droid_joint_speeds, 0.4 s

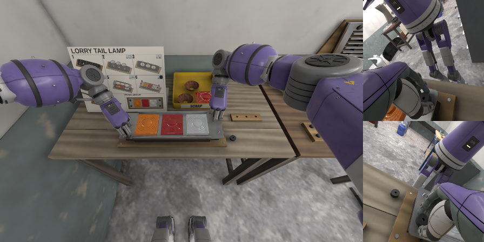R joints 95 20 -104 51 -62 100 39, 470 -158 57, 0 -1 -100, -98 19 0, 18, tips 9 30 123, 24 62 125, 6 64 125, -10 43 56. L joints 99 53 -110 86 126 -77 -114, 388 237 56, 0 0 -100, 70 71 0, 18, tips 20 -30 124, 25 -63 125, 6 -63 124, -10 -43 56. Torso joints 510. Base. Head 0 54. Camera 111 -1 515, 58 0 -81, 0 -100 0

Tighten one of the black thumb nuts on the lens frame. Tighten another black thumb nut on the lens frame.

[0.00, 0.03, 0.01, 0.02, 0.01, -0.03, 0.01, 0.97, 0.004, 0.002, -0.001, 0.000, 0.000, 0.000, -0.001, 0.000, -0.003, 0.000, 0.000, 0.000, -0.01, -0.01, 0.01, -0.01, 0.00, -0.01, -0.02, 0.97, -0.004, 0.001, 0.000, 0.000, 0.000, 0.000, 0.000, 0.000, 0.000, 0.000, 0.000, 0.000, 0.000, 0.000, 0.000, 0.000, 0.00, 0.00]
